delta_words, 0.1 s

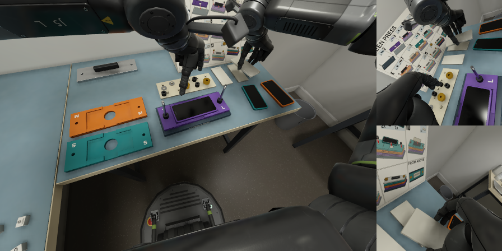R 252 314 467, 1 100 1, 85 -1 53, 49, tips 15 11 125, 24 75 125, 7 76 125, -10 42 58, -22 41 52. L 18 248 295, 0 100 0, -40 0 -92, 96, tips 15 11 123, 24 -103 125, 6 -105 126, -10 -41 65, -22 -39 59. Base. Camera 400, 4 87 48, 100 -4 0

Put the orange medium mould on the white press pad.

R left 42 up 29 near 37 ccw 10 close 15t501508500i500496499m500496499r500500500l500500500 L left 59 down 14 near 9 ccw 8 tipleft 1t500501500i501497499m500499500r500501501l501501501 B500500500
